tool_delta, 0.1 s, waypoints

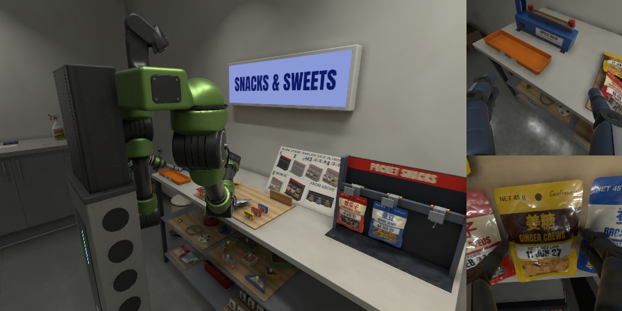R -66 561 1189, -4 100 -5, 68 -1 -74, 105, tips 0 -62 146, 12 60 147, -12 60 147. L -386 431 1279, 24 58 78, 96 0 -29, 126, tips 0 75 145, 12 -74 147, -12 -74 147. Base. Camera 591, 0 26 96, 100 1 0

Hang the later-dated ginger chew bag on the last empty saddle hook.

R499500505500500500503t500499500i500502500m500501499 L500500500500500501500 B500500500
